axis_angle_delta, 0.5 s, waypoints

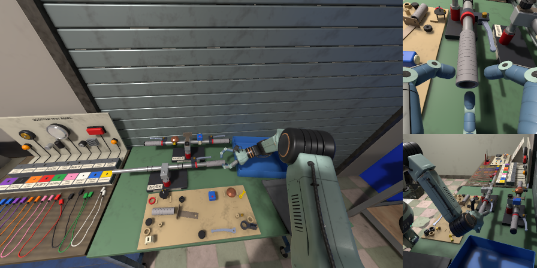R 549 71 110, 0 88 -48, 92 -18 -34, 46, tips 0 -32 133, 27 16 132, -27 15 132. Base. Camera 58 207 740, 77 -2 -64, -3 -100 0

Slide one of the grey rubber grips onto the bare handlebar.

position: 0.0 0.9 0.1; rotation: 0.99 0.09 0.14 19.2; gripper: 4.7; thumb: 0.0 0.0 0.0; index: 0.1 0.0 0.0; middle: 0.0 0.0 0.0
base: 0.0 0.0 0.0
